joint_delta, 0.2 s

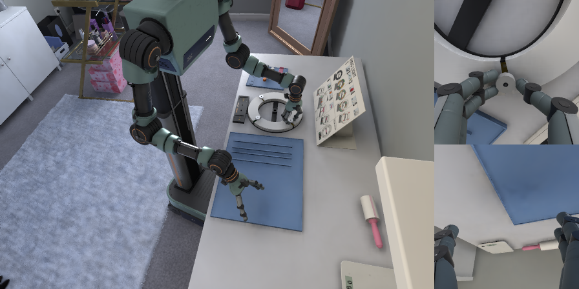R joints -13 10 101 9 -54 -88, 470 -290 137, 55 0 -83, 0 100 0, 126, tips 0 -75 146, 12 74 147, -12 74 147. L joints 9 7 68 7 -77 -134, 451 291 46, 0 0 -100, 67 74 0, 22, tips 0 21 146, 12 -19 147, -12 -18 147. Torso joints 880. Base. Camera 653 -770 1121, -35 53 -77, 88 46 -8

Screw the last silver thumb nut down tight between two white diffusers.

Rt500500500i500500500m500500500 L499501501502500778503t500501499i500499500m500499500 B500500500
